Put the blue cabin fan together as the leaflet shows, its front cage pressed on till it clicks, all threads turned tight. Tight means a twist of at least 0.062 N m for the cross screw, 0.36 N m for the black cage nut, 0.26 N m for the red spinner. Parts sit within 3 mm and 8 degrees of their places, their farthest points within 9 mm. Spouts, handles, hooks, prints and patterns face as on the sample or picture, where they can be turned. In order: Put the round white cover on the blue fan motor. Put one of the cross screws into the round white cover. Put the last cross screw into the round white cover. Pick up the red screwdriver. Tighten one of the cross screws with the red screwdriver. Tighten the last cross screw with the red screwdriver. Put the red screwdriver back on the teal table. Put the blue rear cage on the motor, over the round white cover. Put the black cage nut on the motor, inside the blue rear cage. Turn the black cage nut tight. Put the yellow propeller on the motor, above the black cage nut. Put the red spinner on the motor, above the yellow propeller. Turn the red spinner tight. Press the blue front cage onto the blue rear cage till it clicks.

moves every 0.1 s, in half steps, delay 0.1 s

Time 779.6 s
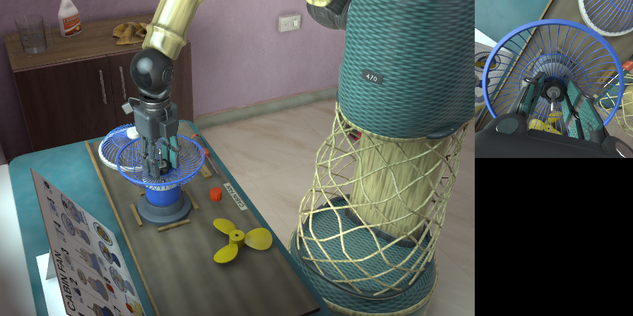C536 R456677489500600500582500557042e509538560

R503508500502600501500
R503510500502596501500
R502510501502564501500
R502510501502528501500
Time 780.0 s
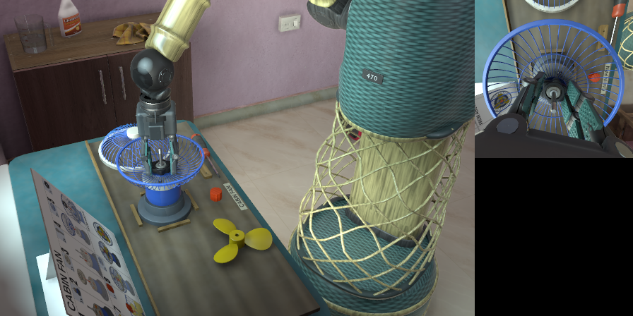C536 R456677489500600500600500496042e518539552

hold
hold
R502504501502508501516
R502498501
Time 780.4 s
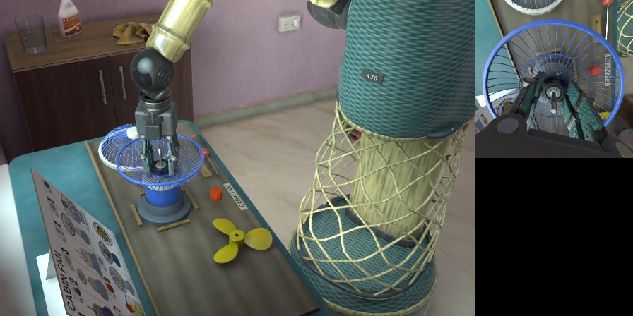C536 R456677489500600500600500492042e519539552

R502486501
R500468500500502500500
R501440498500494500500e511474528
R504422498500482500500
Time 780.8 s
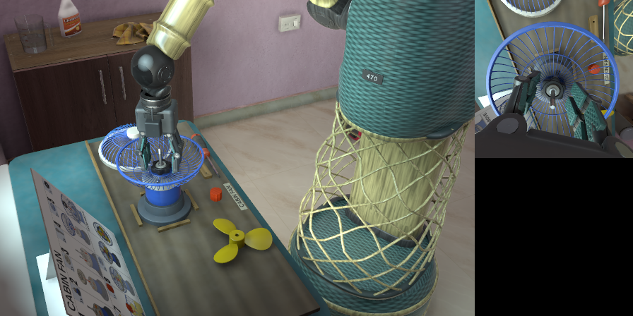C536 R457674489500600500599500490058e521537552

R518424489500458500500
R539442474500434500485
R561472458501416498500e487486528
R576498447501404498500e478500516
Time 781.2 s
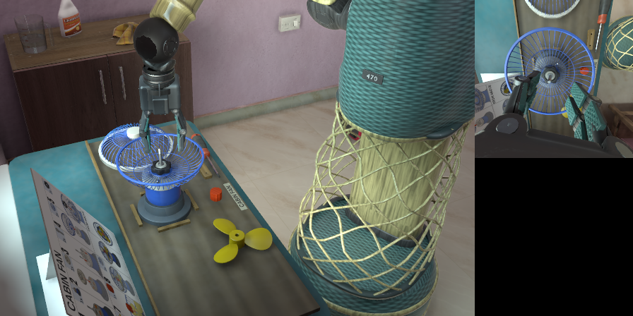C536 R462659485500600500596500527048e522530562

R583520442501398498500e472512504
R584530443498398499500e468520496
R581536443498398499500e464526488
R580542445500398497500e460534480
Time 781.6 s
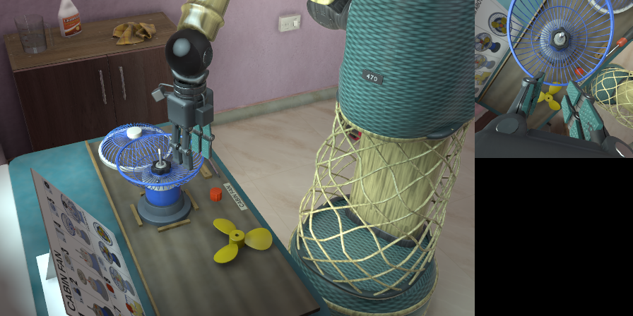C536 R478662475500600500559500580043e518532562

R576552447500398497500e457542474
R571562450498398499500e455550470
R560574459498398499500e449560468
R548584468500400497500e445568467
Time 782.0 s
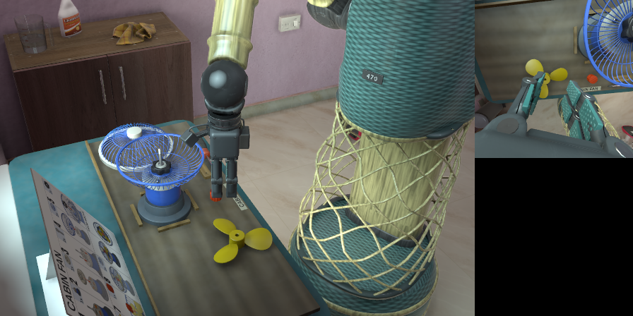C536 R494673463500600500487500599043e510541556

R526588482500406497500e441570472
R508584496498416499500e441566482
R498562503498438499500e452550495
R495538506500462500500e470532500
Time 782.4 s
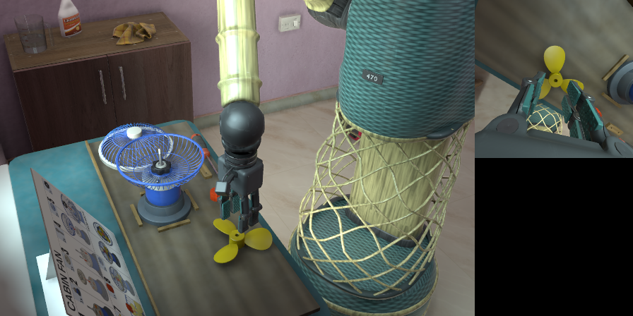C536 R501691459500600500426500567043e498555550

R495514504499482502500e486514502
R499504502e494504501
Re500498500
hold
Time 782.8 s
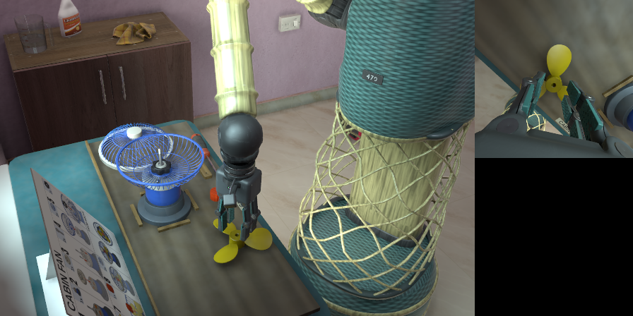C536 R500696460500600500415500553043e494559550

R500502500
R500514500
R501526498
R501530498
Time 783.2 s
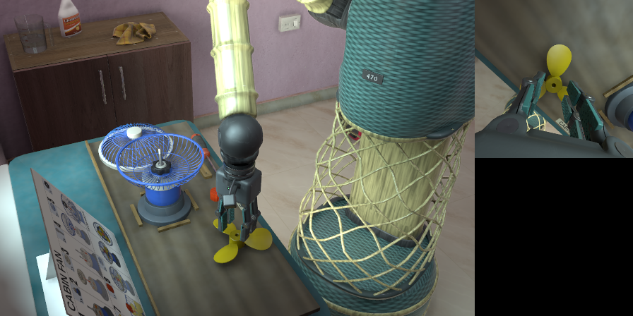C536 R500697460500600500415500553043e494560549

R500524500500502500500
R500514503
hold
R501500498
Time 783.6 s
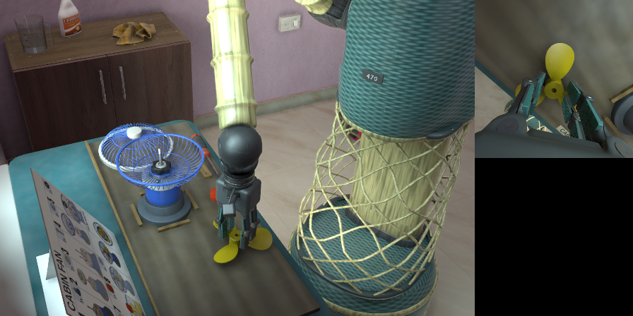C536 R500703460500600500416500554043e494562547

R501500498500500500460
R500500500500500500460
R500500500500500500462
hold
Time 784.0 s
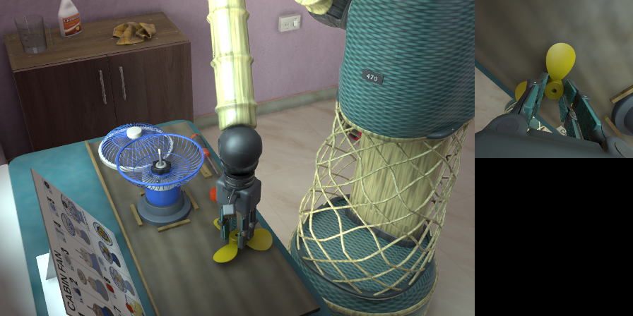C536 R500702460500600500416500554032e494562547

hold
hold
R500486500
R503470500500496500500
R510442493500484500500
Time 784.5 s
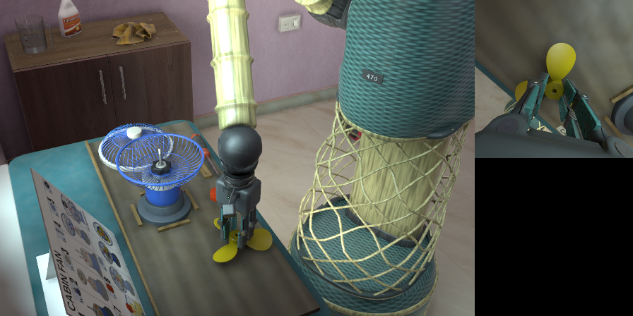C536 R500701460500600500416500554031e494561548

R517418487500468500500e494474532
R515392489500454500500e486470547
R508380496501448498500e480470555
R488376509501446498500e470472568
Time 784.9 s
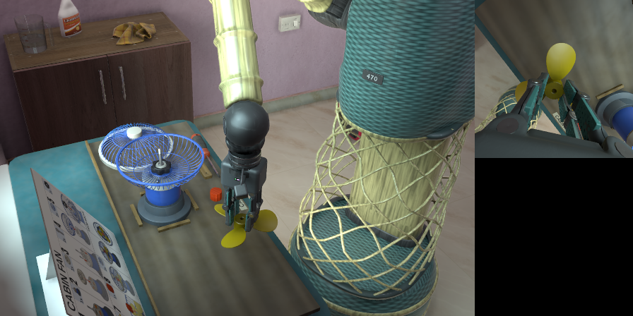C536 R503685458499600500406500534031e493556554

R466384522501444498500e462478576
R442400539501444498500e451488588
R422416552500444500500e443500592
R408436564500444500500e437510595
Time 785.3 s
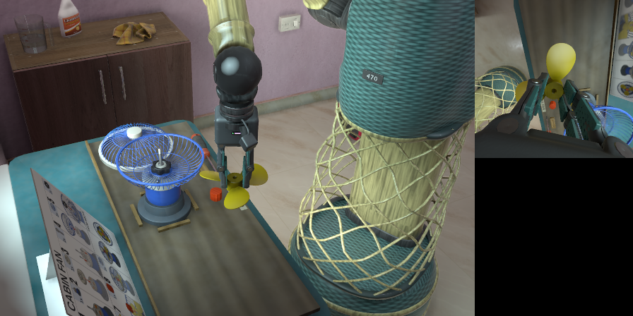C536 R496660462500600500400500494031e485551570

R402454569503444500500e439518594
R398470571503444500500e441528591
R397482569502446501500e446532587
R413496558500454500500
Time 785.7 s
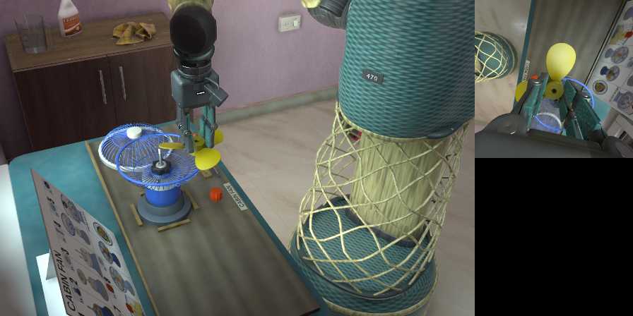C536 R475649477500600500412500453031e472555591

R435510544500462500500
R464524526502474501500
R487528511502484501500
R498520503
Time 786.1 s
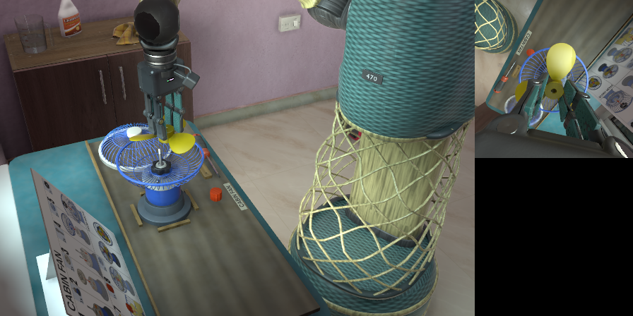C536 R461651487501600499428500430031e464561602

R500506500
hold
hold
hold
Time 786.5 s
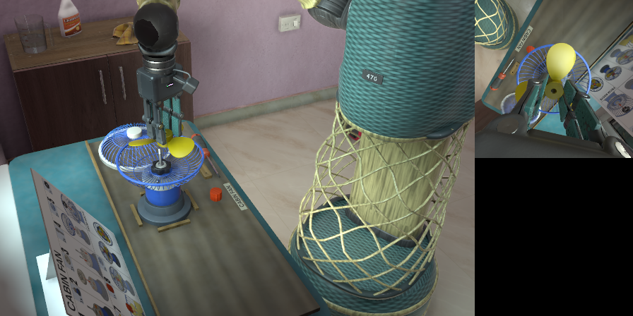C536 R460653487500600500430500428031e464562602

hold
R501500498
hold
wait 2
R492502507500500503500
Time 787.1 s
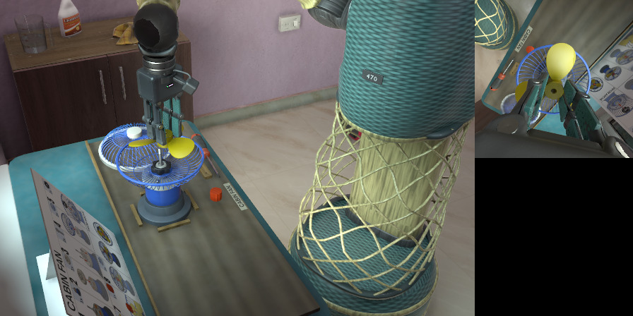C536 R460653487500600500430500428031e464562602

R483506513
R483510513e491510513
R488512509
R494514505
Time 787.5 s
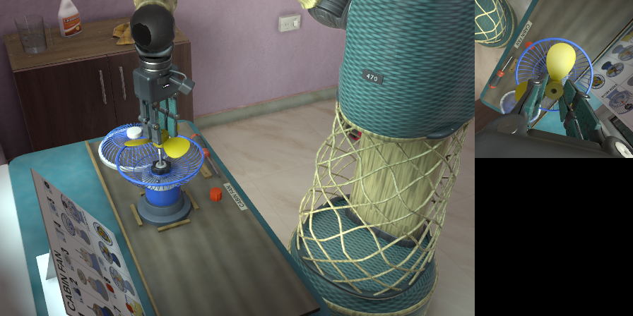C536 R457655489499600500430499428031e463562604

R499516502
R503522500
R503528500
R500530500
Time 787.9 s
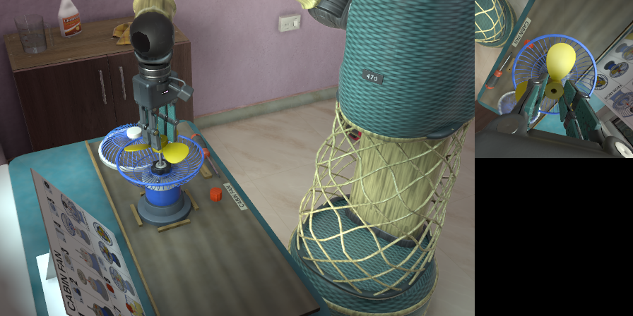C536 R457659489498600500430499428031e462564603

R503532500
R503528500
R504528501e492514494
R504524501e492514497
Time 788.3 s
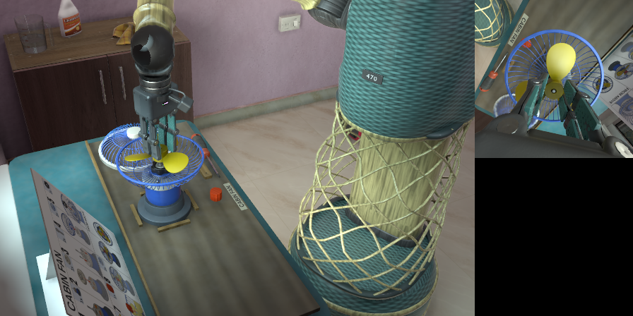C536 R457666489499600500430499428031e461566602

R504520501e495510496
Re497506498
hold
hold
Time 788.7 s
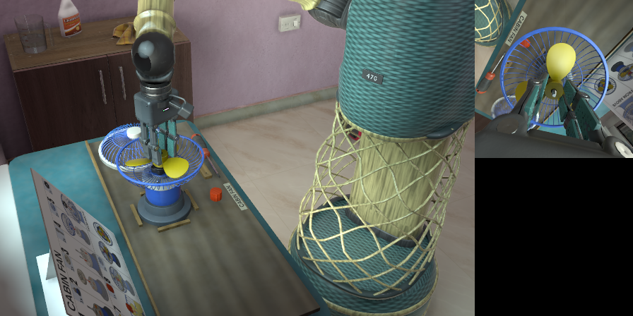C536 R457669489499600500430499428031e460568601

hold
R504502501500498500512
R504498501
R503488500500502500500
R503470500500506500500
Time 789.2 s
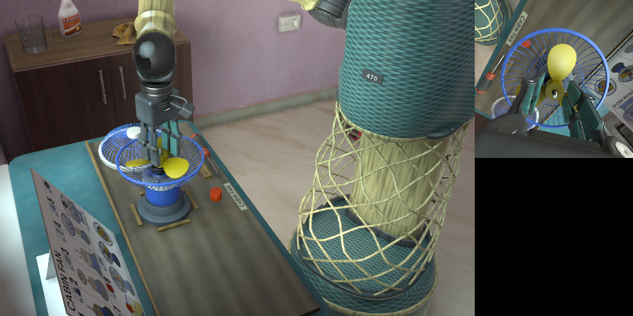C536 R457668489499600500431499428043e460568601

R517458507498520496500
R539454518495538494500
R567464534489556495500e517460555
R593478546485568494500
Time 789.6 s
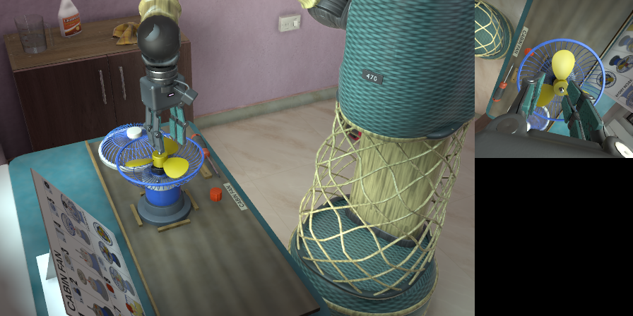C536 R462660492501600497417499444043e463562605

R605496553485574494500
R607512551485574494500e544436542
R594536541485570497500e549440514
R575558530486566499500e559438477
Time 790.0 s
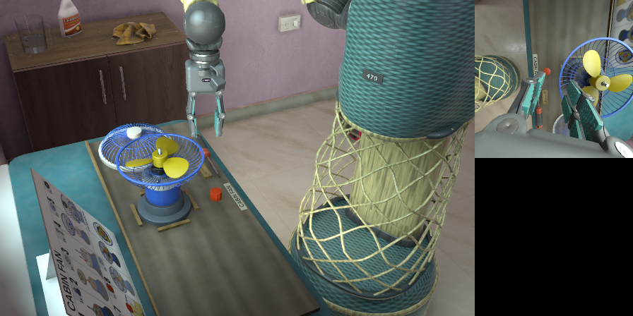C536 R484661503500599484400499494043e470550617

R548570516487560501500
R523570502490552500500
R510570497492546501500
R504570495490544503500e575466391
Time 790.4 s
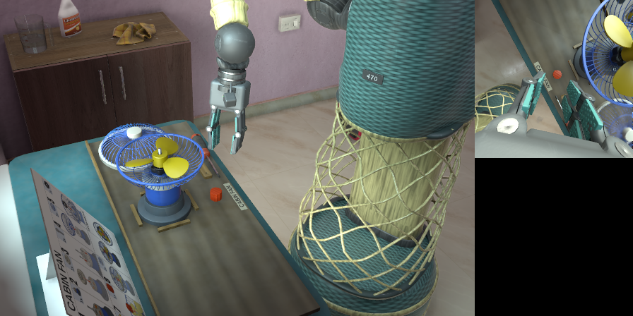C536 R493678505490597477408500540043e488535601

R498566493492542504500e561484396
R493562490494542505500e555496394
R488560489494540505500e541510404
R490550490494534505500e526518425
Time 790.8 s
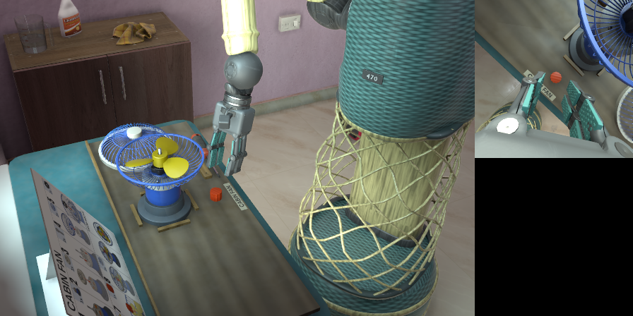C536 R491692503479595477425500566043e499534579

R492538491494526505500e511520448
R495518494496514502500
R498506499499506502500
hold
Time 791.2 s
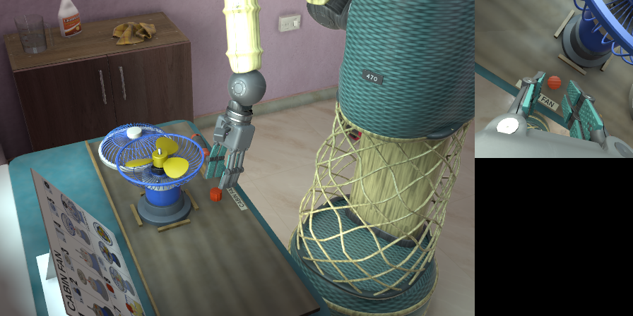C536 R490697502475594477433500574043e500537572

hold
R498510496500502500500
R496522492500506500500
R493530490
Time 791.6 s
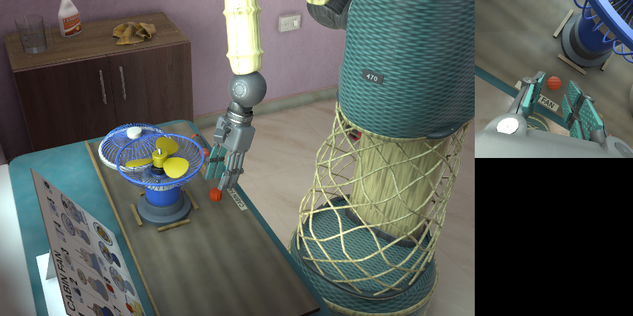C536 R490699501474594478435500576043e500539570

R493530492
R494524495
R495518496
R498510496
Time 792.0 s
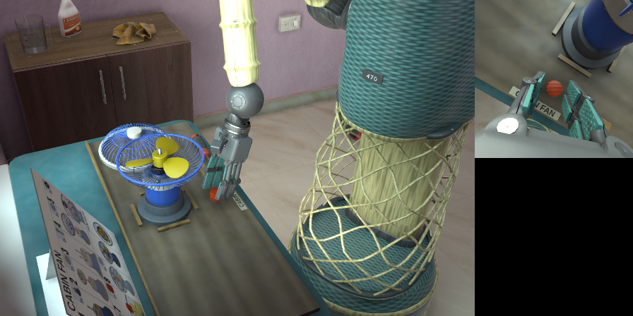C536 R488705500474594478435500576043e496543566

hold
hold
R500500500500500500460
R500500500500500500460
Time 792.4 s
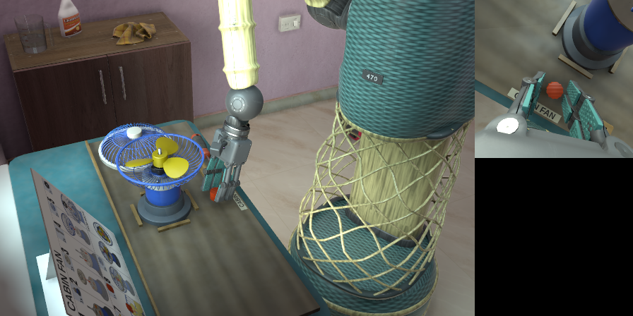C536 R488705500474594478435500576043e496544566

R500500500500500500460
R502498501500500500471
hold
R500500500
hold
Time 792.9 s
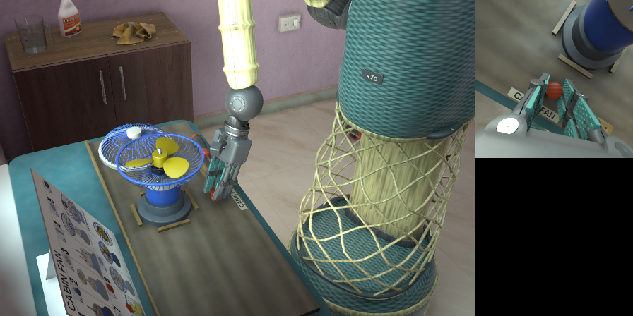C536 R488705500474594478435500576027e496544566

hold
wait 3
R505488504
R508472506500496500500
R513454509500474500500
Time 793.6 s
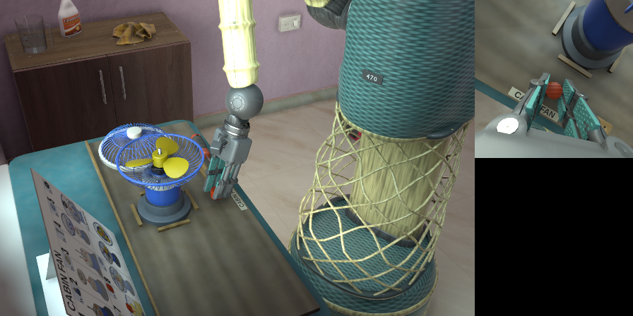C536 R488704500474594478435500576027e496543567

R516442512500452500500
R513446512501448498500
R507458508500454500500e541458525
R508464503500458500500e492482548
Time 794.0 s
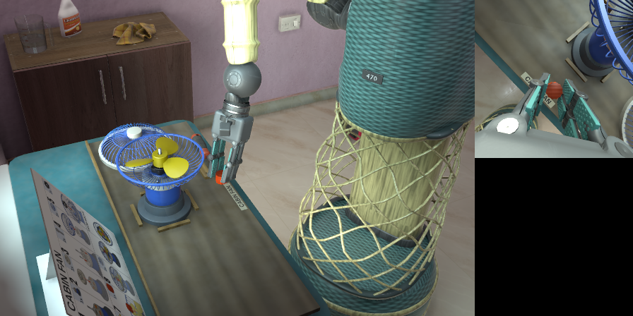C536 R491692502482594471415500552027e503534575

R509466504501458498500e440504585
R504466508501458498500e418520601
R501464506500454500500e411532608
R503460502500452500500e414540608
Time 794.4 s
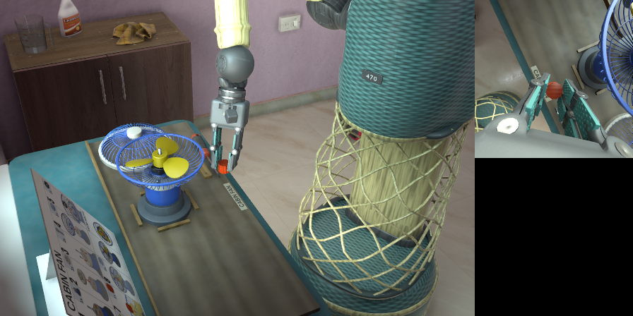C536 R492685504492594467403500524027e495533590

R503458502500450500500e422544599
R502458504500450500500e432546589
R497456500500446500500e437552583
R493454500498442499500e431568581
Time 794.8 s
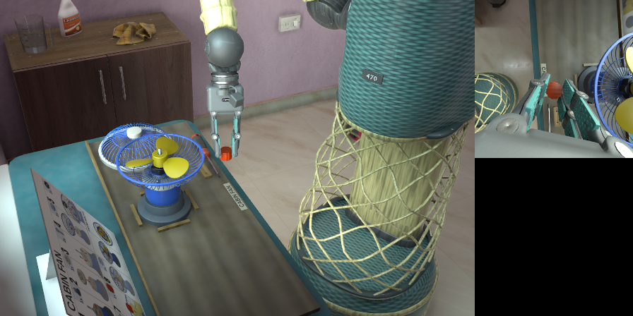C536 R493675504505594467402499482027e476544615

R488450499500440497500
R481448496500434500500
R473448490500424500500
R463448486500418500500
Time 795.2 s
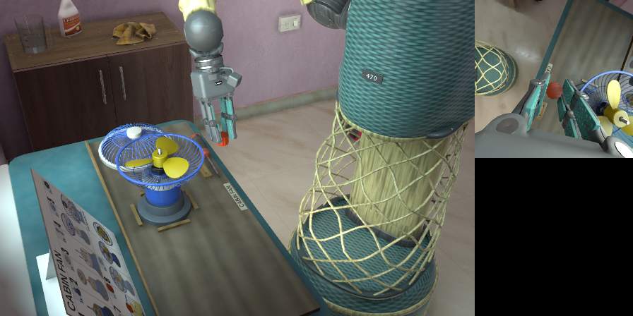C536 R489665504519594472417500444027e465557626

R453452480501416498500e458570486
R445458477500414500500e467558464
R439468472500410500500e475548442
R434474469500408500500e484536424
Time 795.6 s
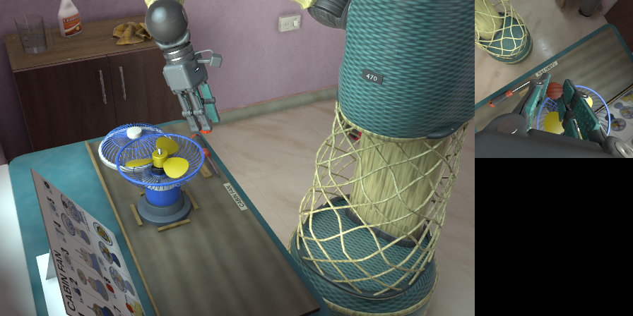C536 R477654500534594491475500403027e454574622

R430482466502406501500e491532411
R427488464500402503500
R433502466500408503500
R447516471502420501500
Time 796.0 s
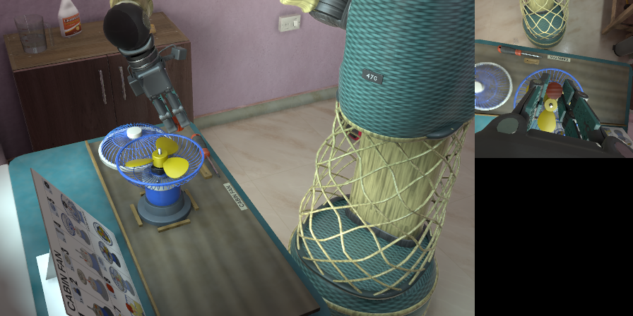C536 R463651494533594512535499406027e453579608

R466526482500440503500
R486528492500462503500
R500520497500480503500
R501510498
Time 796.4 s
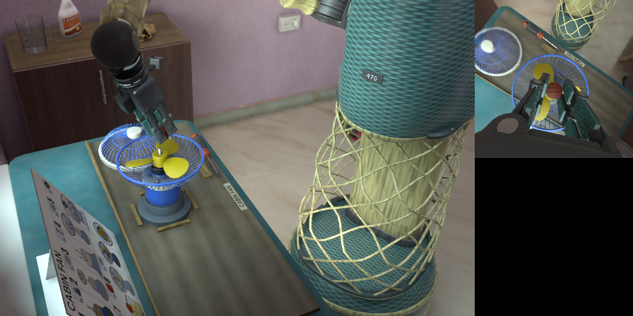C536 R457656491526594524568500426027e454583596

hold
hold
R501500498
R499502492498500499500e497512498
R495504486498500496500
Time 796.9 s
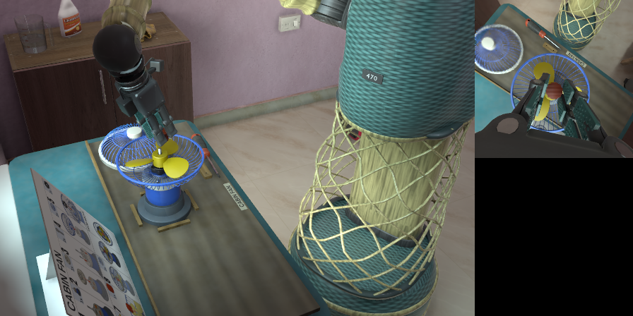C536 R457656491525594524569500428027e454583595

R492506487
R494508491
R501510496
R501512498
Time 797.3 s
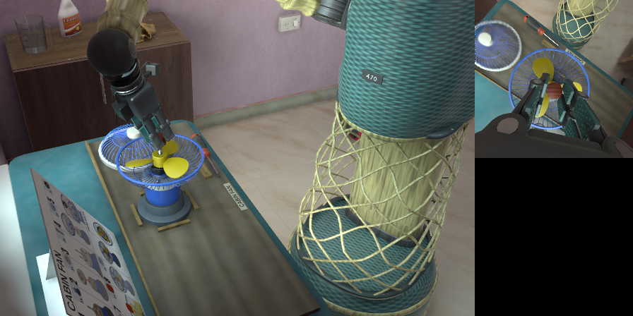C536 R456658489527594523569498428027e453586593

R500514500
R500516500
R502514501
R502510501
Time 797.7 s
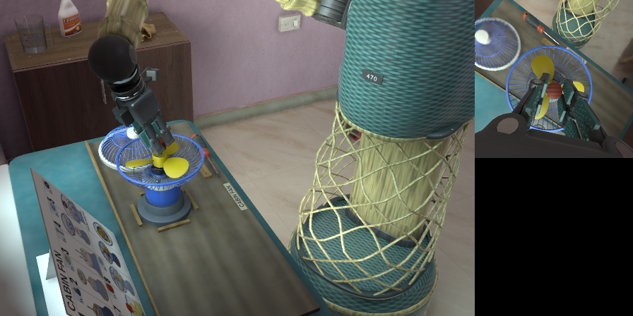C536 R456661488527594523569498428027e453587593

R503508500
R503506500
hold
hold
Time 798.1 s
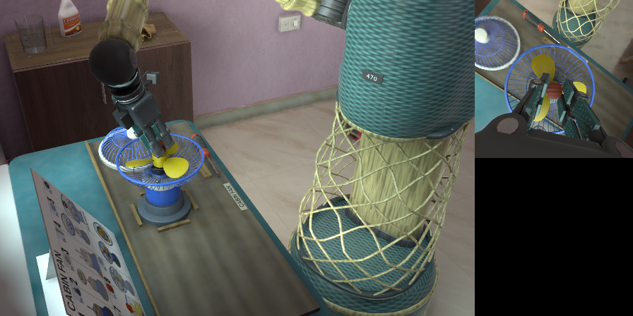C536 R456662489526594523569498428026e453588593

R503502500500500500514
R503500500
R501498498496492502500
R501494498491484508500
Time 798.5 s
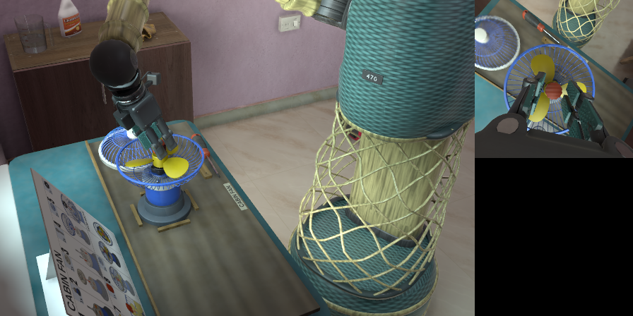C536 R456663489526594523569498428041e453588593

R503496502484468515500
R505498504476454519500e493490540
R506502505470448520500
R505504504470450518500
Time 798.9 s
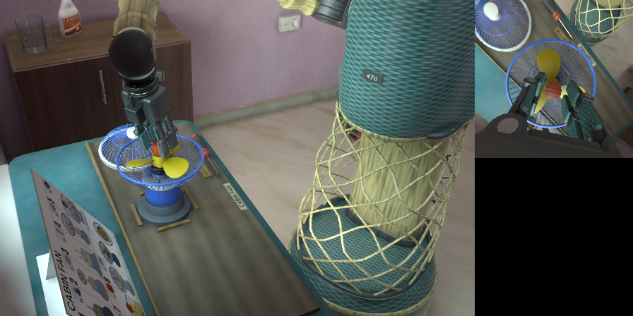C536 R456663489507599512589499454041e452585601

R504502501477462511500
R503502500485478507460
R501502498493490502500
hold
